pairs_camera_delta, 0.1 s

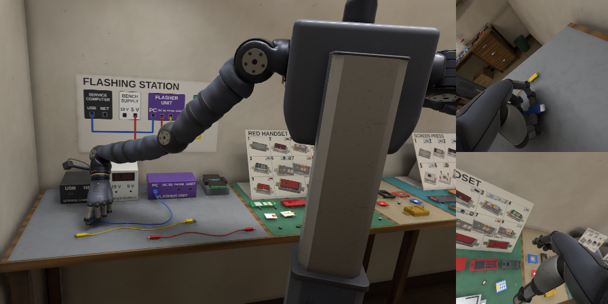R 479 -69 1232, -8 96 27, 18 -25 95, 96, tips 15 -12 123, 21 106 124, 4 106 125, -13 107 122, -28 104 102. L -433 229 1046, -9 96 27, -29 -28 91, 4, tips 17 -33 107, 26 -59 108, 7 -45 63, -10 -43 56, -22 -41 51. Base. Camera 1341, 8 -96 -27

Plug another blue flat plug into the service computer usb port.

R: position x=+0 y=+0 z=+0 | L: position x=+1 y=-8 z=-2 rotation rx=-0.1 ry=+0.0 rz=+0.0 grip=-4 thumb thumb_x=+2 thumb_y=-13 thumb_z=-7 index index_x=-5 index_y=+12 index_z=-7 middle middle_x=+0 middle_y=+0 middle_z=+0 ring ring_x=+0 ring_y=+0 ring_z=+0 little little_x=+1 little_y=+0 little_z=+1 | base forward=+0 left=+0 turn_left=+0.0
